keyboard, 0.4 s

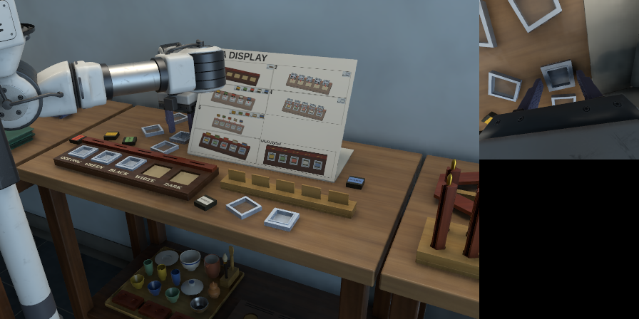R -194 547 1261, 3 100 -2, 86 -4 -50, 66. Base. Camera 1377, -2 46 89, 100 4 0

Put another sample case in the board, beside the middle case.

> f10
